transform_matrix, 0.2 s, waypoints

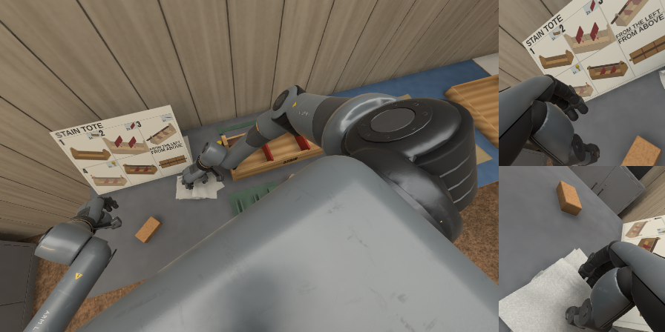R 484 -39 32, 3 -2 -100, 30 95 0, 36, tips 17 20 123, 26 74 125, 6 73 125, -13 40 67. L 466 233 197, 0 -1 -100, -100 7 0, 46, tips 17 -16 123, 26 -78 125, 6 -78 124, -13 -40 66. Base. Head -36 64. Camera 100 -36 847, 35 -26 -90, -58 -81 0
right matrix: -0.954 0.297 0.035 0.484 0.297 0.955 -0.016 -0.039 -0.038 -0.005 -0.999 0.032; gripper: 0.036; thumb: 0.017 0.020 0.123; index: 0.026 0.074 0.125; middle: 0.006 0.073 0.125; ring: -0.013 0.040 0.067
left matrix: -0.066 -0.998 -0.001 0.466 -0.998 0.066 -0.014 0.233 0.014 0.000 -1.000 0.197; gripper: 0.046; thumb: 0.017 -0.016 0.123; index: 0.026 -0.078 0.125; middle: 0.006 -0.078 0.124; ring: -0.013 -0.040 0.066
base: 0.000 0.000 0.000
head: -0.625 1.119

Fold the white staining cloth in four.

right matrix: -0.951 0.309 0.027 0.483 0.309 0.951 -0.027 -0.040 -0.034 -0.017 -0.999 0.025; middle: 0.006 0.074 0.125
left index: 0.026 -0.079 0.125; ring: -0.014 -0.041 0.066
